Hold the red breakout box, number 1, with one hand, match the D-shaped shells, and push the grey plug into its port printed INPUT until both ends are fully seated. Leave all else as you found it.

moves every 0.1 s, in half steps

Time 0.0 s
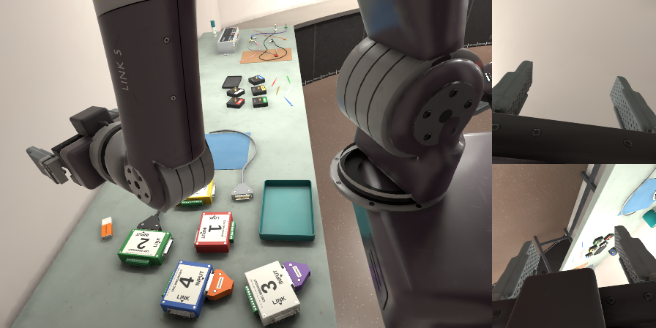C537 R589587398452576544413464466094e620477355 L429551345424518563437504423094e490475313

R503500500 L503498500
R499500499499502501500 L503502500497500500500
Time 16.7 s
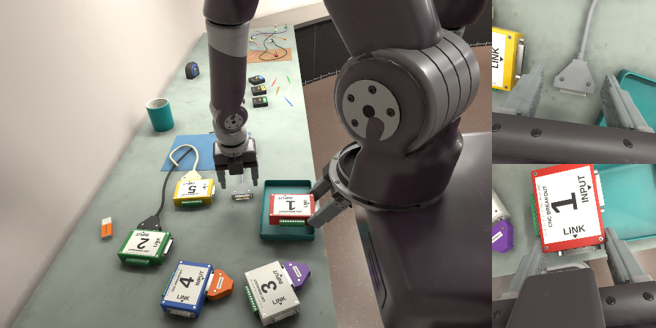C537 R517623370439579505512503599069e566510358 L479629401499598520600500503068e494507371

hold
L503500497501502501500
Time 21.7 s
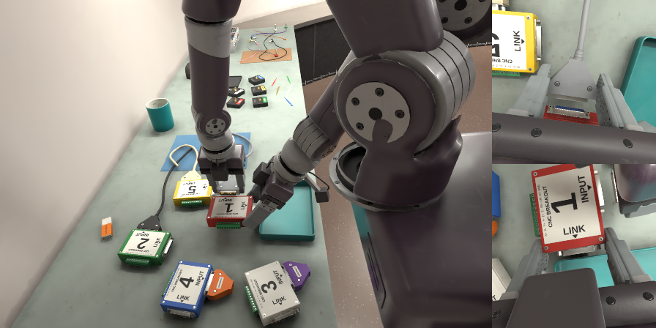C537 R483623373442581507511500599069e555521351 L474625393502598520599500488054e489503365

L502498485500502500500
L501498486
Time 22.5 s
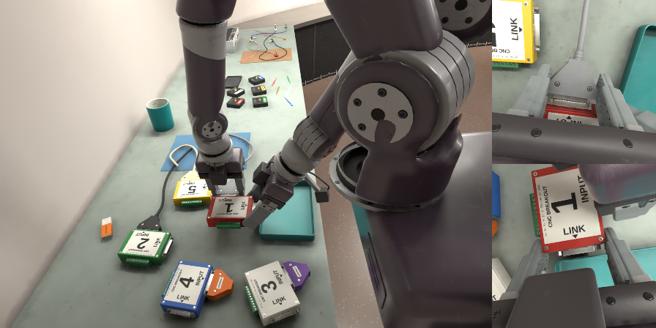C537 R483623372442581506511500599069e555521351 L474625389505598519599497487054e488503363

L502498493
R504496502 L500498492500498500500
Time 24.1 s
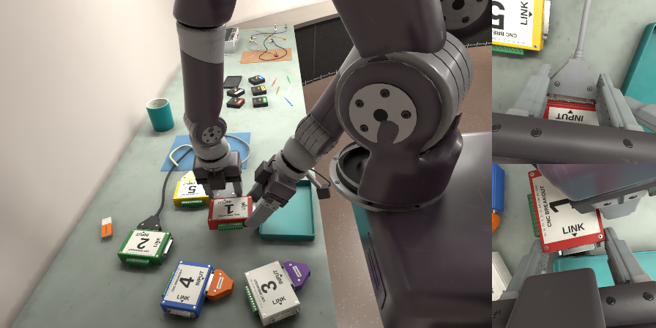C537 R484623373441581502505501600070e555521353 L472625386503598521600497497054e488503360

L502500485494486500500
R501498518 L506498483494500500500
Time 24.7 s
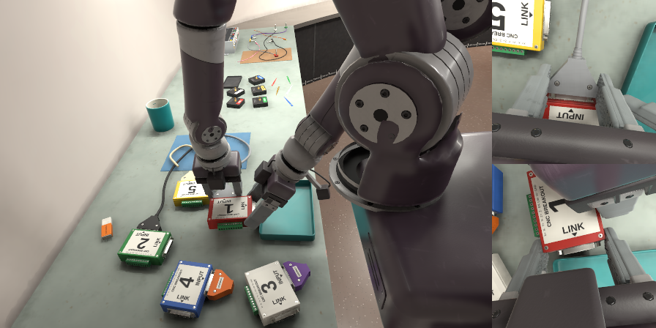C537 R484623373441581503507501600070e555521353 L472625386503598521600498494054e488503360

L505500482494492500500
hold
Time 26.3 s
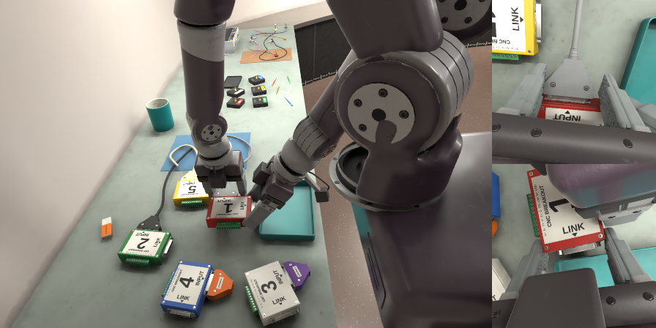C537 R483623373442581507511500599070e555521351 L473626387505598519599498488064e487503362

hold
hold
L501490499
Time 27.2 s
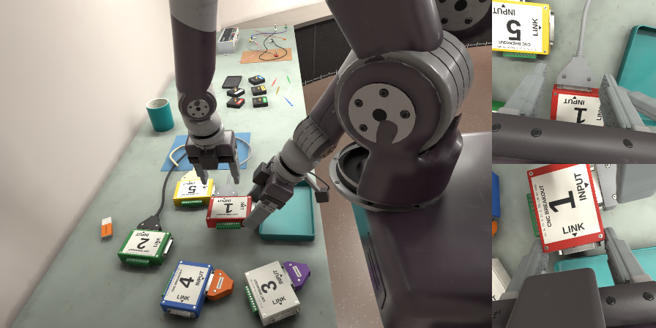C537 R483623373442581507512500599070e555521351 L470612389504598519599498488064e487491361

R486498491501506501500 L471440513
R483498491501508501500 L473444512
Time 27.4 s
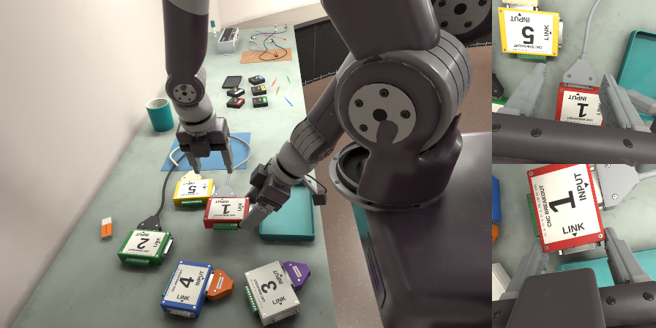C537 R482623372442581509514500599070e554522350 L467606390504598519599498488064e487486361

R482498492503508503500 L477452510
R486498494503506503500 L484466506
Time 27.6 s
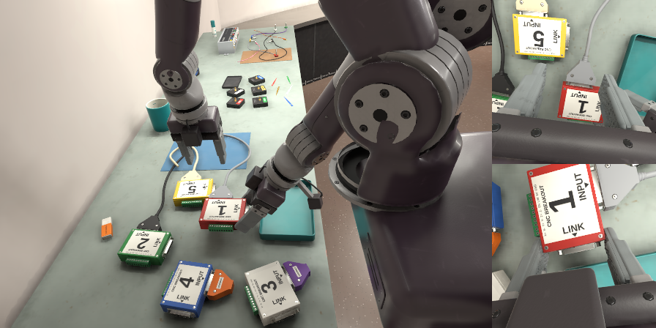C537 R479624371442581511518499598070e553523348 L464600392504598519599498489064e488483359

R493496495501504501500 L491478502
R497496497
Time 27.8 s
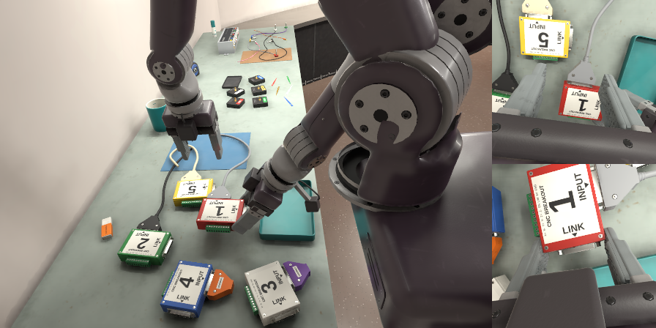C537 R479624371442580512519499598070e553523347 L463598392504598519599498488064e488482359

hold
hold
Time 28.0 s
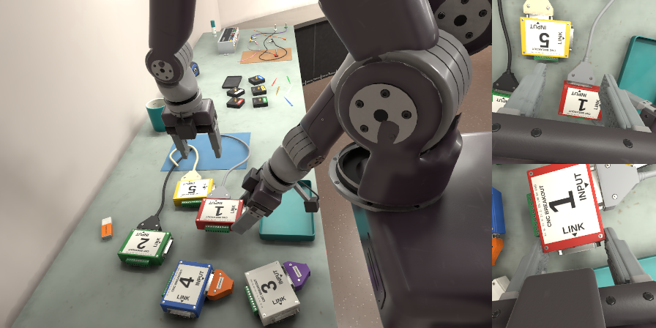C537 R478624370442580512519499598070e553524347 L462598392505598519599498489064e488482359

hold
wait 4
R501500499 L501502499
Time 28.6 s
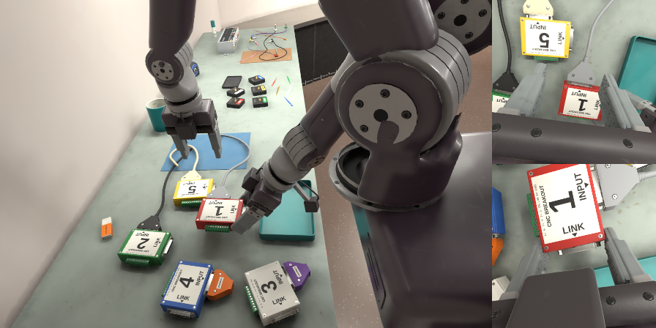C537 R478624370442580512519499598070e553524347 L462598392505598519599498488064e488482359

R501514499e499520501 L501514499e499522499
R500530500e499536501 L501530499e500538497
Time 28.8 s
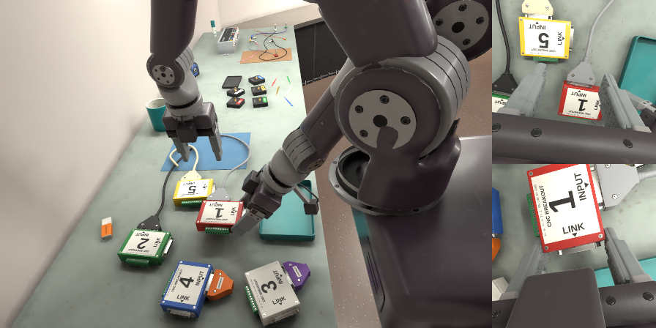C537 R478626370442580512519499598070e552525347 L462601392505598519599497488064e488484359

R501540499e500544500 L501540499e499544499
R501534499e500540500 L501536499e497542500
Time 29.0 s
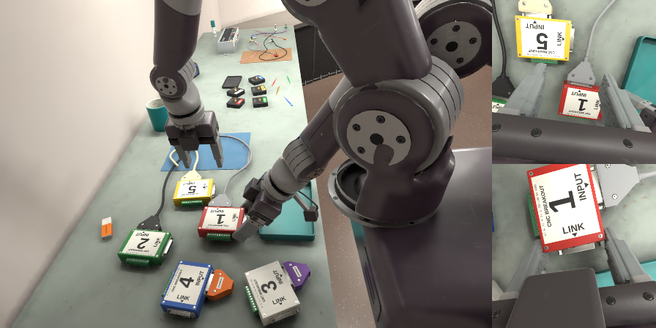C537 R478631371442580512519499598070e552530347 L462606392505598519599497488064e488489359

R501524499e500530500 L503526497e499530499
hold
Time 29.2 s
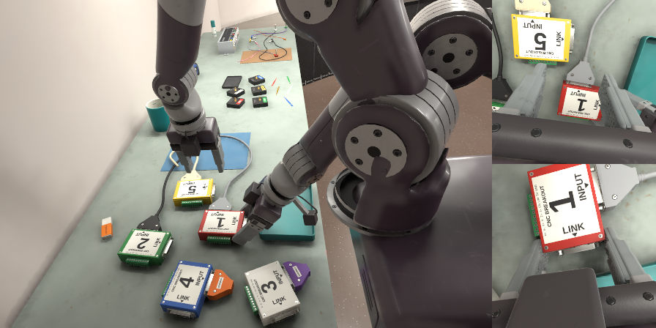C537 R478633371441580512519499598070e553533347 L462608392505598519599498488064e488492359

hold
hold
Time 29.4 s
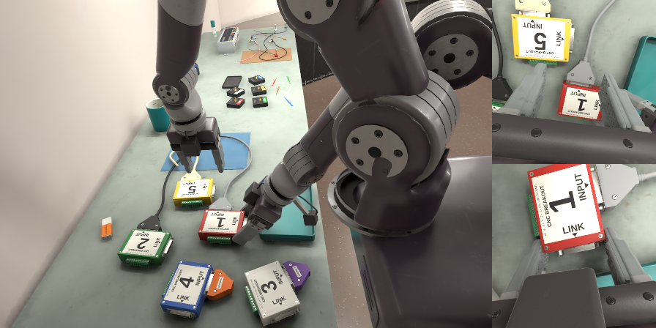C537 R478633371441580512519499598070e553533347 L462608392505598519599498488064e488492359

hold
hold
R504504499500500500513
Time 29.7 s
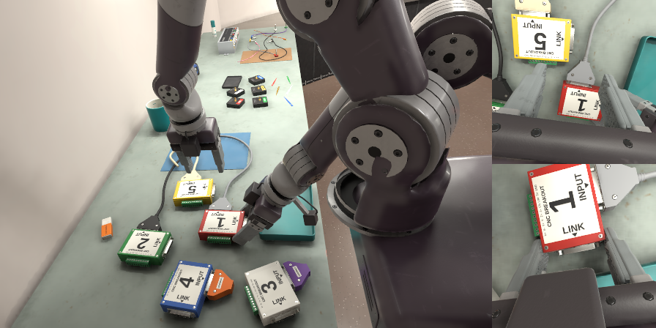C537 R478633371441580512519500598070e553533347 L462608392505598519599498488064e488492359

hold
R501500499
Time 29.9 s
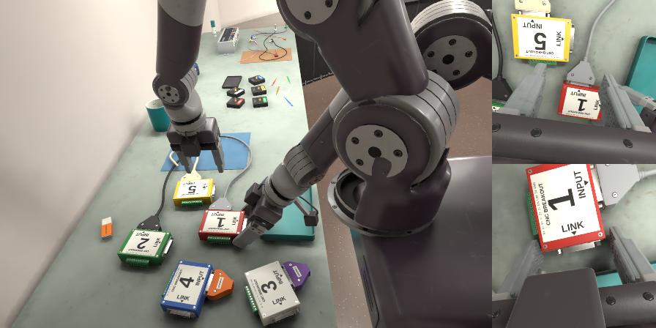C537 R478634371441580512519500598083e553534347 L462608392505598519599498488064e488492359

hold
R503496497
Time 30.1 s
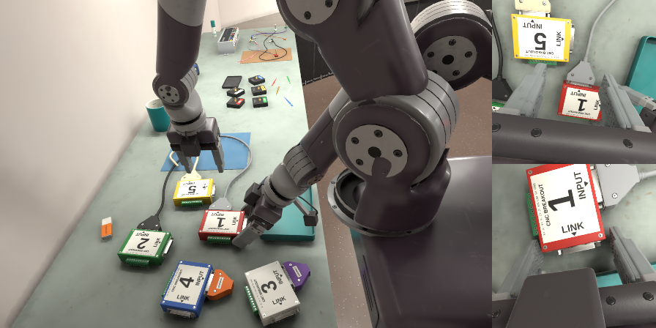C537 R478634371441580512519500598083e553534347 L462608392505598519599498488064e488492359

R503490497 L503498500
R506480497
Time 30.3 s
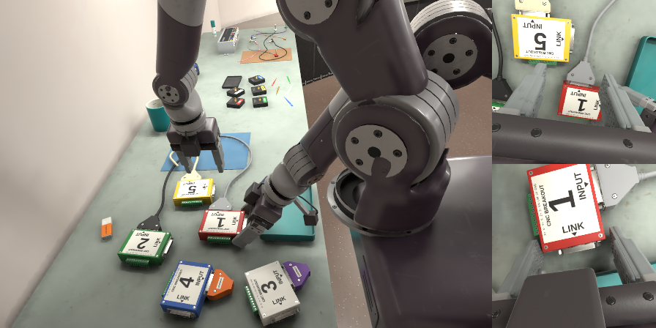C537 R478633371441580512519500598083e553533347 L462608392505598519599498488064e488492359

R510466496 L501498499
R514454495
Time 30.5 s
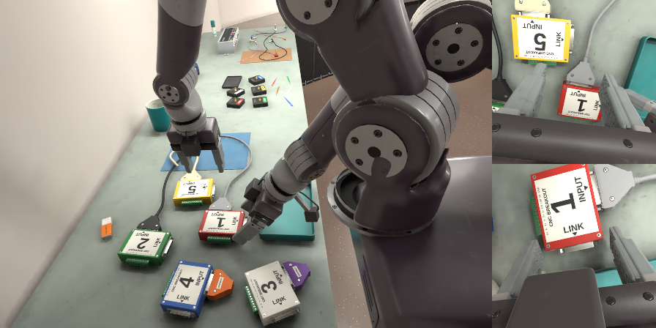C537 R479629371441580512519500598083e553530347 L462608392505598519599498488064e488492359

R520444492
R527436491
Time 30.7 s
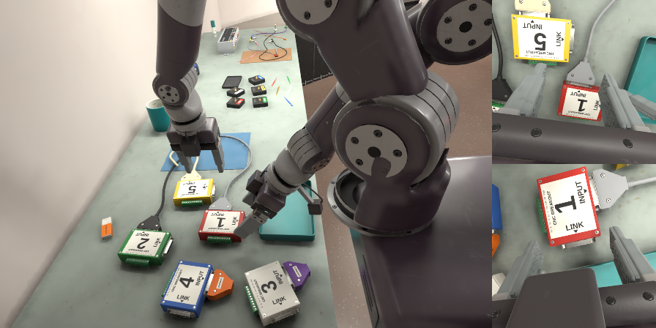C537 R480625370441580512519500598083e555523347 L462608392505598519599498488064e488492359

R530436491
R532446490
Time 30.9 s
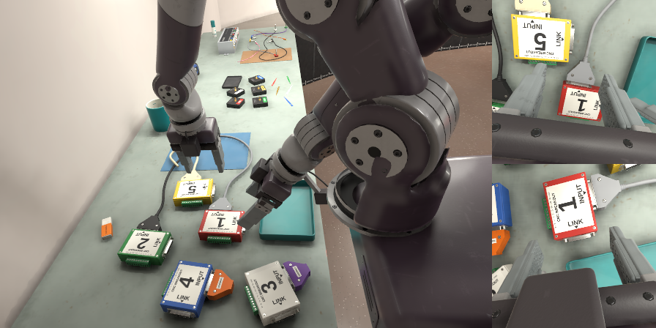C537 R483616370441580512519500598083e558516346 L462608392505598519599498488064e488492359

R524460491
R516476494
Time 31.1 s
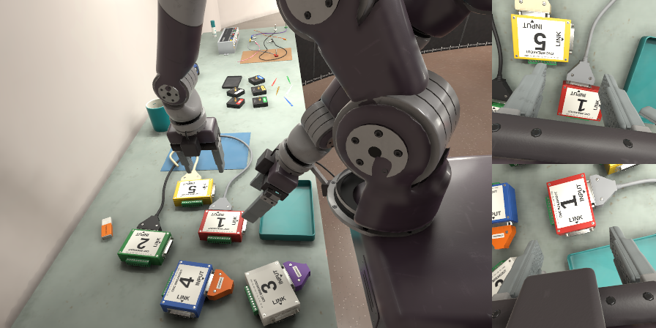C537 R486611369441580512519500598083e560511345 L462608392505598519599498488064e488492359

R510490496
hold
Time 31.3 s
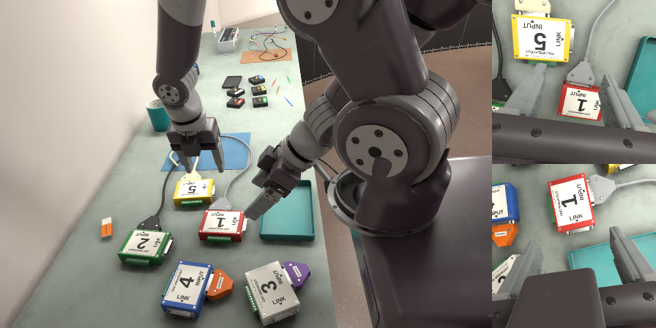C537 R487610369441580512519500598083e560510345 L462608392505598519599498488064e488492359

hold
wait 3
R503500497
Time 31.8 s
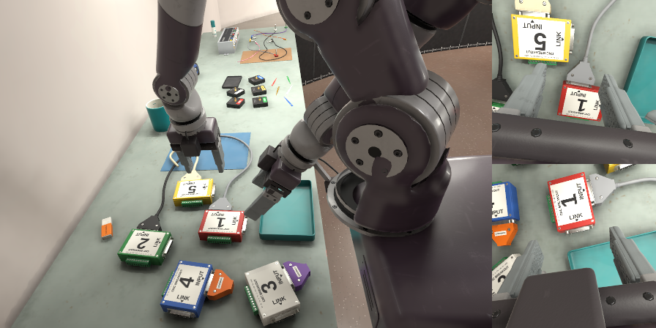C537 R487610369441580512519500598083e560510345 L462608392505598519599498488064e488492359

hold
hold
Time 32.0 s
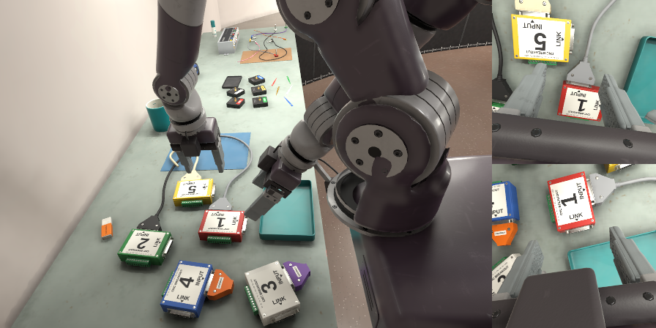C537 R487610369441580512519500598083e560510345 L462608392505598519599498488064e488492359

hold
hold
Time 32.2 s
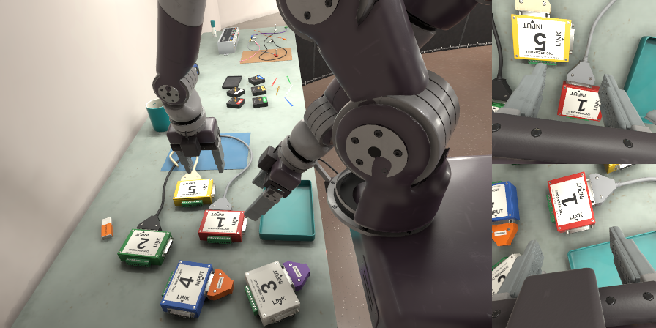C537 R487610369441580512519500598083e560510345 L462608392505598519599498488064e488492359

hold
hold
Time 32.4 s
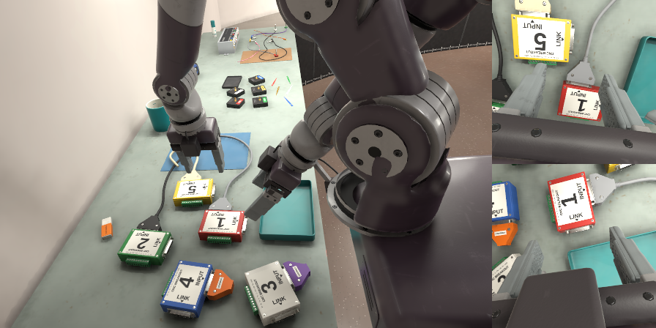C537 R487610369441580512519500598083e560510345 L462608392505598519599498488064e488492359

hold
hold
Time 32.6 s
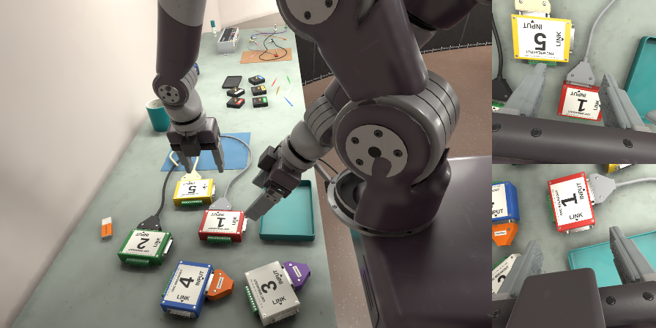C537 R487610369441580512519500598083e560510345 L462608392505598519599498488064e488492359

done
